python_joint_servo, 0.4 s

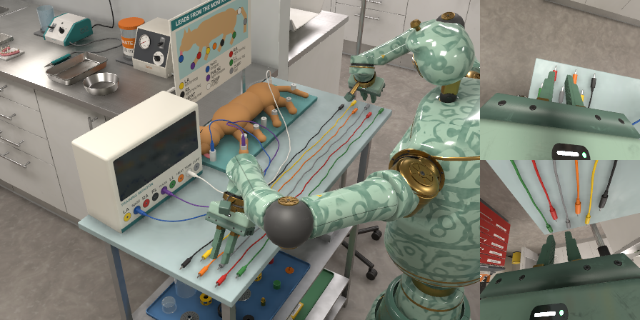R joints 131 63 -135 121 -147 119 -76, 412 -435 77, 1 -56 -83, 100 0 2, 21. L joints 126 67 -130 117 -152 121 -85, 416 458 70, -1 56 -83, 100 -1 -2, 21. Torso joints 310. Base. Camera -141 1184 1003, 46 -67 -58, -83 -55 -2
right.servo_j([2.282, 1.108, -2.358, 2.110, -2.572, 2.080, -1.331])
right.gripper.move(0.021)
left.servo_j([2.191, 1.175, -2.264, 2.050, -2.646, 2.118, -1.479])
left.gripper.move(0.021)
torso.move(0.310)
base.move(0.000, 0.000, 0.000)

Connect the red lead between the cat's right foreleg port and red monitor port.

right.servo_j([2.225, 1.098, -2.366, 2.112, -2.595, 2.047, -1.291])
left.servo_j([2.181, 1.208, -2.283, 2.062, -2.673, 2.104, -1.467])
